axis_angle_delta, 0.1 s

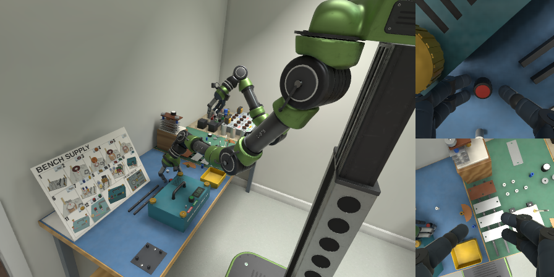R 534 -267 1123, 37 -4 -93, -26 -96 -6, 42, tips 0 -30 145, 12 29 147, -12 29 146. L 603 27 821, 0 0 -100, 72 70 0, 35, tips 0 27 145, 12 -26 146, -12 -26 147. Base. Camera 85 817 1556, 35 -82 -46, -90 -43 9

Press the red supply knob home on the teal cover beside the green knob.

right position: 0.0 0.0 0.0; rotation: -0.77 0.64 0.01 0.1; gripper: 4.2; thumb: 0.0 0.0 0.0; index: 0.0 0.0 0.0; middle: 0.0 0.0 0.0
left position: 0.0 0.0 -0.1; gripper: 3.4; thumb: 0.0 -0.2 0.0; index: 0.0 0.2 0.0; middle: 0.0 0.2 0.0
base: 0.0 0.0 0.0
